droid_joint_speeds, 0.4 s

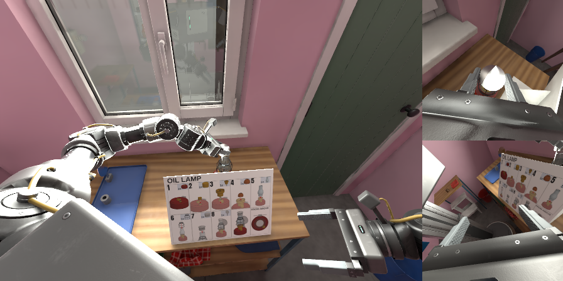R joints 53 46 -50 130 -64 18 -100, 349 -91 1136, -26 81 -53, 96 15 -24, 110. L joints 49 51 -58 110 -43 -32 -93, 606 243 1039, 65 -36 -67, -49 -87 0, 52. Torso joints 874. Base. Camera 124 39 1575, 64 35 -68, 48 -88 0

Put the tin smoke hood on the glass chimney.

[0.00, 0.00, 0.00, -0.01, 0.00, 0.01, -0.01, 0.00, 0.01, -0.06, -0.01, -0.05, 0.00, -0.03, -0.02, 0.61, 0.000, 0.000, 0.000, 0.000]
